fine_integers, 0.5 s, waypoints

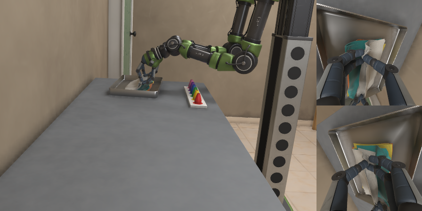R 605 -102 62, 41 -1 -91, -91 8 -41, 0, tips 0 -11 143, 12 7 142, -12 -1 146. L 615 88 68, 41 -1 -91, 91 3 41, 0, tips 0 -6 140, 12 -19 145, -12 -19 145. Base. Camera 458 1647 397, 4 -96 -28, -100 -5 5
60537,-10178,6248,-19046,20620,-4254,0,0,-1082,14256,1151,713,14179,-1152,-59,14561,61483,8843,6764,19527,20050,4112,0,0,-553,14029,1151,-1919,14477,-1152,-1871,14494,0,0,0

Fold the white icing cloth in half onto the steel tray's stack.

58107,-10082,5169,-18792,20353,-4620,0,0,1148,13030,1151,-171,13820,-1152,-2218,13328,59569,8908,5315,19244,19750,4543,0,0,-2325,12809,1151,-75,13766,-1151,-27,13789,-4,11,0
